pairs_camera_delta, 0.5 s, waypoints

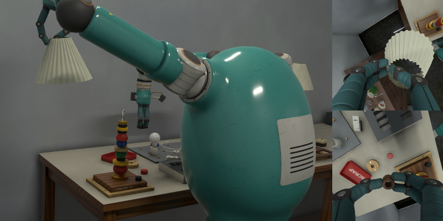R -93 64 1826, -8 98 19, 16 20 -97, 14, tips 0 -16 129, 12 14 131, -12 15 131. L -341 -207 1432, -28 95 16, 96 26 14, 0, tips 0 8 145, 12 -6 146, -12 -6 146. Base. Camera 601, 7 -98 -19

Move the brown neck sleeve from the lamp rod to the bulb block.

R: position x=+19 y=+106 z=+96 rotation rx=-1.2 ry=+20.3 rz=+4.1 grip=-14 thumb thumb_x=+0 thumb_y=+3 thumb_z=-1 index index_x=+0 index_y=-5 index_z=-2 middle middle_x=+0 middle_y=-5 middle_z=-2 | L: position x=+0 y=+0 z=+0 thumb thumb_x=+0 thumb_y=-7 thumb_z=-3 index index_x=+0 index_y=+5 index_z=-2 middle middle_x=+0 middle_y=+6 middle_z=-2 | base forward=+0 left=+0 turn_left=+0.0
